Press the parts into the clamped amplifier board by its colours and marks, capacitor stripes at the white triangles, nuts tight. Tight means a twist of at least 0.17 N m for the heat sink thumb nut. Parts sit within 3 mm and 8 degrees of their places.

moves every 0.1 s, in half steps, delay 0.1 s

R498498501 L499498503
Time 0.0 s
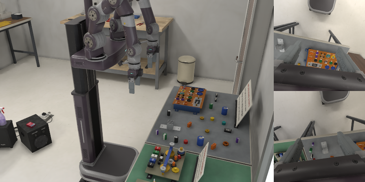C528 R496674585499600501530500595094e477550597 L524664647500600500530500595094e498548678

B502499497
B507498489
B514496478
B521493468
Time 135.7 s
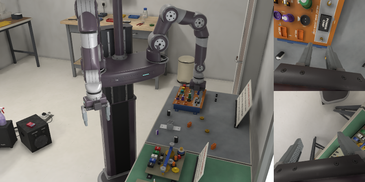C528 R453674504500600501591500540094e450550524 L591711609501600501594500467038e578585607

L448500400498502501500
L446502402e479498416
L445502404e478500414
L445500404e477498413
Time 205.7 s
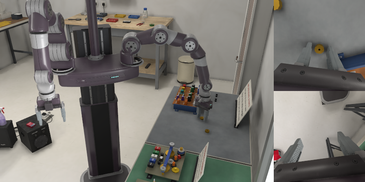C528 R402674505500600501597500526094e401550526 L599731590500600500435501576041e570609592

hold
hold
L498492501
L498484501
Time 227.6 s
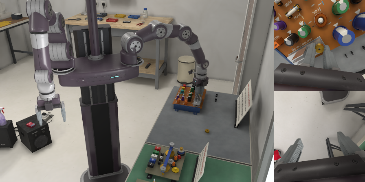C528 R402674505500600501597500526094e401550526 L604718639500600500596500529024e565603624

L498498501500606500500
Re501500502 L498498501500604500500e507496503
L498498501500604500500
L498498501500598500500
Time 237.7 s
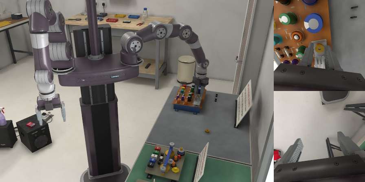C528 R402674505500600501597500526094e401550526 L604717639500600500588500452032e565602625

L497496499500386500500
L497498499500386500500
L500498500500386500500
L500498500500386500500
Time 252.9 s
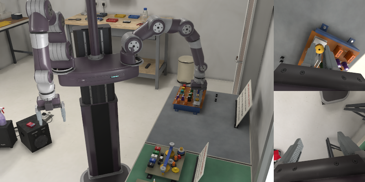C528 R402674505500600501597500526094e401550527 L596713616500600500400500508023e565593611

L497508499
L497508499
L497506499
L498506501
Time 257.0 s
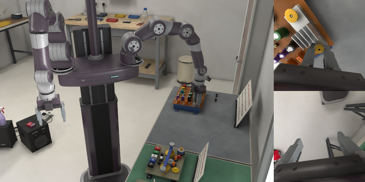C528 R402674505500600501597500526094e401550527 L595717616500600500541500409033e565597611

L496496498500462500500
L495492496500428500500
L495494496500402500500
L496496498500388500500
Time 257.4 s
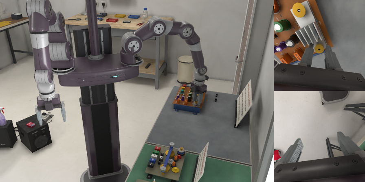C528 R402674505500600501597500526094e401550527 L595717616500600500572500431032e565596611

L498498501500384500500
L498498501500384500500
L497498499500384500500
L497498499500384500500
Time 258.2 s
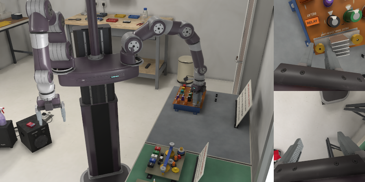C528 R402674505500600501597500526094e401550527 L595717616500600500553500585032e565596611

L500498500500384500500
L498498501500382500500
L496498500500382500500
L497498499500384500500
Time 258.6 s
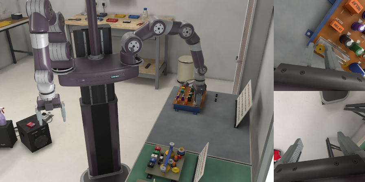C528 R402674505500600501597500526094e401550527 L595717616500600500467500594032e565596611

L498496501500384500500
L498498501500382500500
L498498501499382498500
L497498499501384497500
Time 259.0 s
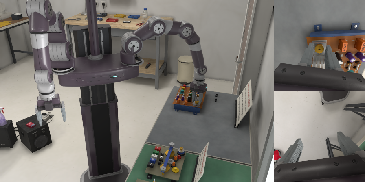C528 R402674505500600501597500526094e401550527 L595717616500600500406500533032e565596611

L497498499500384500500
L498498501500384500500
L498498501500382500500
L499498498500382500500
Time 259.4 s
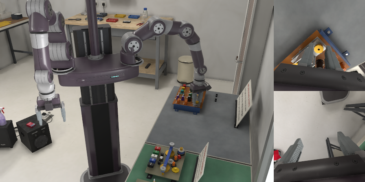C528 R402674505500600501597500526094e401550527 L595717616500600500415500448032e565596611

L498496501502384499500
L498498501502390499500
L498500501500420500500
L499502503500456500500
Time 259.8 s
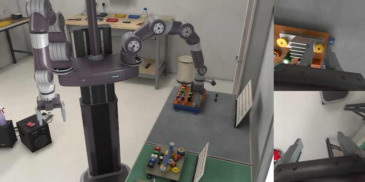C528 R402674505500600501597500526094e401550527 L595717616500600501482501402032e565596611

L499500503500482500500
hold
L497498502
hold
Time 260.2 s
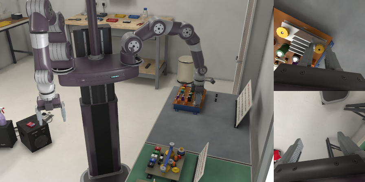C528 R402674505500600501597500526094e401550527 L595717616500600500495500400032e565597611

hold
hold
L499498498
hold
hold
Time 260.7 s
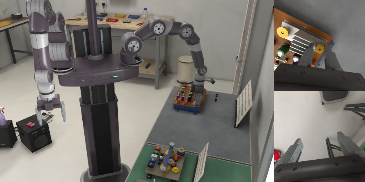C528 R402674505500600501597500526094e401550527 L595717616500600500495500400032e565597611

L497498499
hold
hold
L498498501500498500468
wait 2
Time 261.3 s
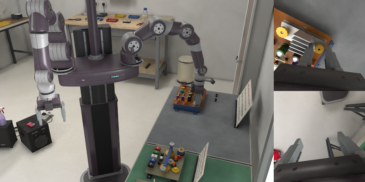C528 R402674505500600501597500526094e401550527 L595717616500600500496500400024e565597611

hold
L497498499499518498500
L497498499499550498500
L497498499500578500500
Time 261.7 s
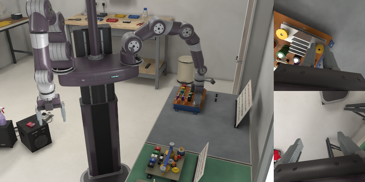C528 R402674505500600501597500526094e401550527 L595717616500600500478500402023e565596611

L497498499500594500500
L497498499500602500500
L497498499500604500500
L497498499500606500500
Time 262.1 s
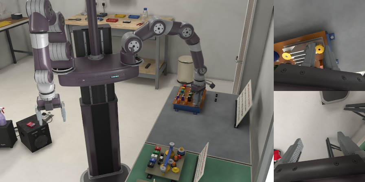C528 R402674505500600501597500526094e401550527 L595717616500600500417501444023e565596611

L497498499500606500500
L497498499500604500500
L497498499500604500500
L497498499500604500500
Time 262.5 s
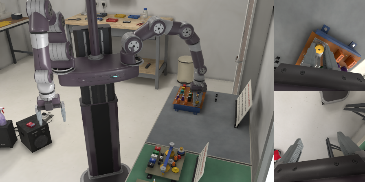C528 R402674505500600501597500526094e401550527 L595717616501600500402501521023e565596611

L497498499500604500500
L497498499500606500500
L497498499501606502500
L497498499501604502500
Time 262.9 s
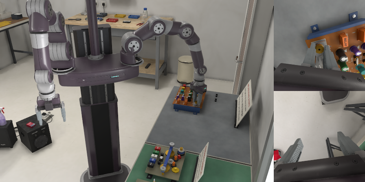C528 R402674505500600501597500526094e401550527 L595717616500600500447500585023e565596611

L497498499498604501500
L499498498498604501500
Re501500502 L499498498500606500500e507498500
L499498498500606500500
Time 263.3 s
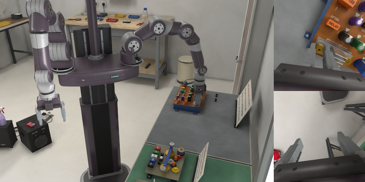C528 R402674505500600501597500526094e401550527 L595717616500600500524500597023e566596611

L499498498500604500500
L499498498500604500500
L499498498500606500500
L499498498500606500500
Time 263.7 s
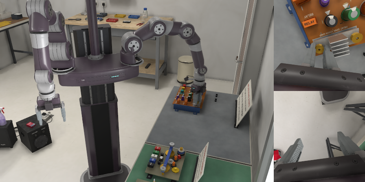C528 R402674505500600501597500526094e401550527 L595717616500600501587500550023e566596611

L499498498500604500500
L499498498498604501500
L497498499498604501500
L497498499500604500500
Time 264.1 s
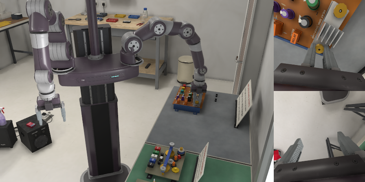C528 R402674505500600501597500526094e401550527 L595717616500600501596500473023e566596611

L497498499500606500500
L497498499500600500500
L497498499498588501500
L497498499498562501500
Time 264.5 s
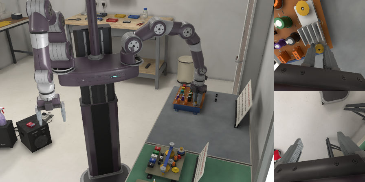C528 R402674505500600501597500526094e401550527 L595718616500600501552500415023e566596611

L497498499500528500500
hold
hold
L497498499500500500510
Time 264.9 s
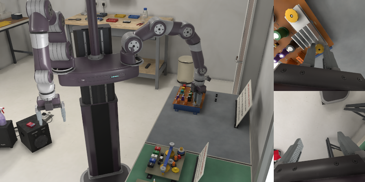C528 R402674505500600501597500526094e401550527 L595718616500600501541501409023e566596611

L497498499500500500509
hold
hold
L500496500500494500500
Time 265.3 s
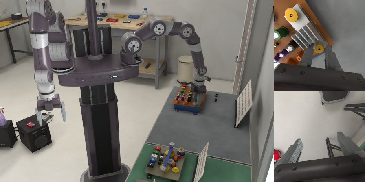C528 R402674505500600501597500526094e401550527 L595718616500600501541501409032e566596611

L499494498500464500500
L496494498500428500500
L496496498500402500500
L497496499502390499500
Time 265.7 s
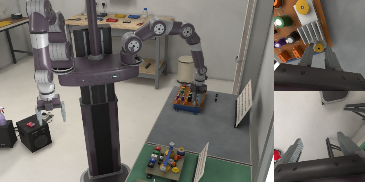C528 R402674505500600501597500526094e401550527 L595717616500600500579501439032e566596611

L497498499502384499500
L497498499499382498500
L498498501499382498500
L498498501500384500500
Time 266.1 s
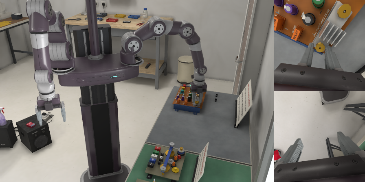C528 R402674505500600501597500526094e401550527 L595717616500600500597500523032e565596611

L498498501500384500500
L498498501500384500500
L497498499500384500500
L499498498500382500500
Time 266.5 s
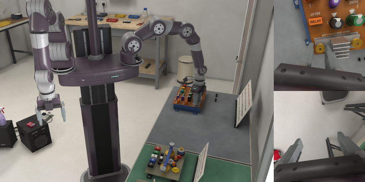C528 R402674505500600501597500526094e401550527 L595717616500600500544500590032e565596611

L500498500500382500500
L498498501500384500500
L497498499500384500500
L497496499500382500500
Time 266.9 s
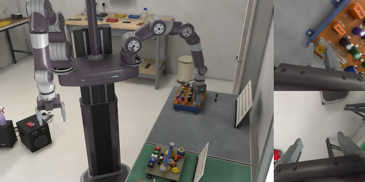C528 R402674505500600501597500526094e401550527 L595717616500600500457500590032e565596611

L498496501500382500500
L498498501502384499500
L497500499502384499500
L497498499499384498500
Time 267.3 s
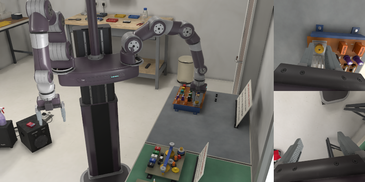C528 R402674505500600501597500526094e401550527 L595717616500600500403500523032e565596610

L498498501499384498500
L498498501500382500500
L497498499500382500500
L497498499502384499500
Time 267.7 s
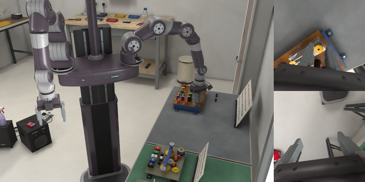C528 R402674505500600501597500526094e401550527 L595717616500600500421500438032e565596611

L497498499502384499500
L498498501500390500500
L499500503500420500500
L500502504500454500500
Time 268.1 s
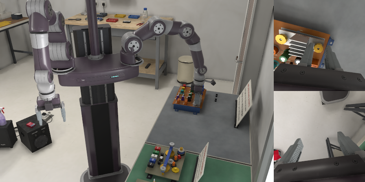C528 R402674505500600501597500526094e401550527 L595717616500600500487500401032e565596611

L498502504500480500500
hold
hold
hold
L499496498500502500468
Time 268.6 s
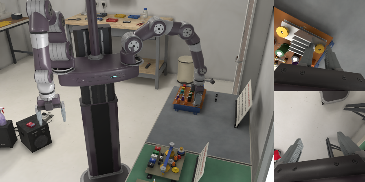C528 R402674505500600501597500526094e401550527 L595718616500600500496500400032e565597611

hold
hold
hold
L500498500501504497500
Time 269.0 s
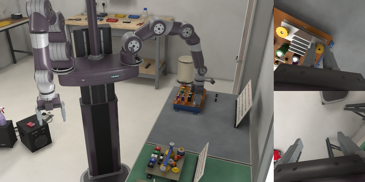C528 R402674505500600501597500526094e401550527 L595718616500600500495500400023e565597611

L500498500499532498500
L500498500500566500500
L499498498500588500500
L499498498500598500500
